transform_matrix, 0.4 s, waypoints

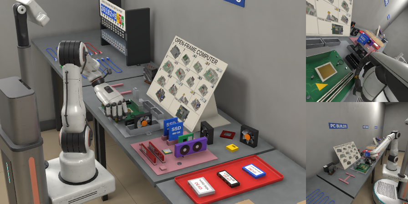R 364 197 823, 3 -6 -100, 25 -97 6, 0, tips 19 51 155, 30 79 157, 9 63 99, -14 58 89, -31 57 80. Base. Camera -632 -1629 1888, 50 76 -42, 83 -55 0
matrix: 0.967 0.254 0.027 0.364 0.255 -0.965 -0.058 0.197 0.012 0.063 -0.998 0.823; gripper: 0.000; thumb: 0.019 0.051 0.155; index: 0.030 0.079 0.157; middle: 0.009 0.063 0.099; ring: -0.014 0.058 0.089; little: -0.031 0.057 0.080
base: 0.000 0.000 0.000

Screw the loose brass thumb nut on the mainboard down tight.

matrix: 0.968 0.252 0.019 0.363 0.252 -0.966 -0.061 0.197 0.003 0.064 -0.998 0.823; gripper: 0.001; thumb: 0.026 0.048 0.154; index: 0.026 0.083 0.157; middle: 0.009 0.063 0.098; ring: -0.014 0.058 0.088; little: -0.030 0.057 0.080
